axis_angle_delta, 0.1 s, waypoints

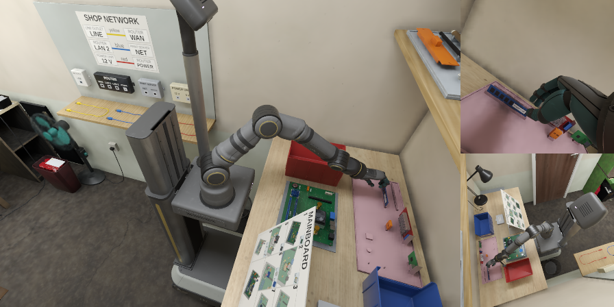R 655 186 103, 40 18 -90, 92 -5 40, 13, tips 12 26 104, 20 52 105, 6 52 105. Base. Camera 320 -534 839, -25 68 -69, 95 32 -3

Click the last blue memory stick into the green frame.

position: 1.8 0.7 -1.1; rotation: -0.96 0.29 -0.05 2.2; gripper: 1.3; thumb: 0.0 0.0 0.0; index: 0.0 -0.1 0.0; middle: 0.0 0.1 0.0
base: 0.0 0.0 0.0
